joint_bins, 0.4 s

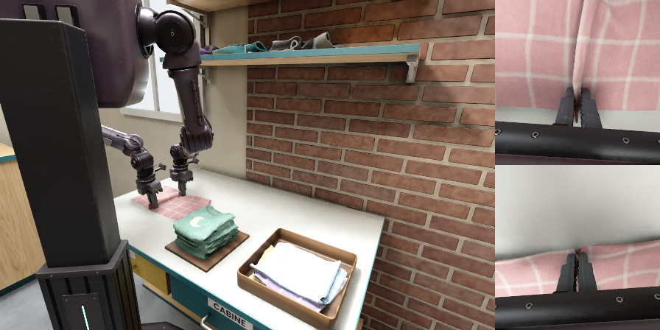R joints 10 8 -17 65 -30 -69 -93, 456 -156 14, 0 0 -100, -68 -74 0, 3. L joints 42 8 -98 69 -45 -40 93, 342 -51 16, 11 -10 -99, -68 -74 0, 8. Torso joints 943. Base. Camera -668 -325 530, 94 -12 -32, -12 -99 1

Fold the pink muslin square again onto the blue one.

118 125 143 157 112 105 134 8 131 137 140 153 105 115 143 13 128 128 128 128
